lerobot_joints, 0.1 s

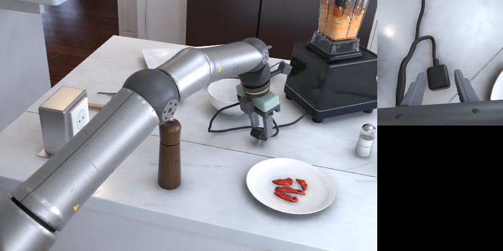R joints 27 59 11 44 -17 64 25, 732 -314 959, 19 -19 -96, -67 -75 1, 45. Torso joints 501. Camera -336 -406 1618, 82 22 -53, 28 -96 3
{"j1.pos": 26.7, "j2.pos": 59.1, "j3.pos": 10.8, "j4.pos": 43.8, "j5.pos": -16.6, "j6.pos": 63.8, "j7.pos": 25.0, "grip.pos": 41, "t1.pos": 501.1}

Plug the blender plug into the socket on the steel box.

{"j1.pos": 27.5, "j2.pos": 59.5, "j3.pos": 12.2, "j4.pos": 43.3, "j5.pos": -16.6, "j6.pos": 64.0, "j7.pos": 19.7, "grip.pos": 41, "t1.pos": 501.1}
